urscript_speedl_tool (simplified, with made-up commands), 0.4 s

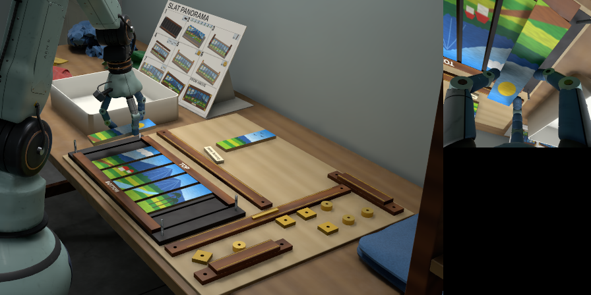R -228 666 1528, 10 100 2, -47 3 88, 64, tips 0 -41 147, 34 20 146, -34 21 146. Base. Camera 1561, 1 43 90, 100 -2 0

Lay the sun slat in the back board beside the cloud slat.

speedl(in_tool([0.028, 0.035, 0.060, 0.00, -0.01, -0.20]), a=5)
rq_move(167)
set_thumb([0.000, 0.000, 0.000])
set_index([0.000, 0.000, 0.000])
set_middle([0.000, 0.000, 0.000])
set_base([0.000, 0.000, 0.000])
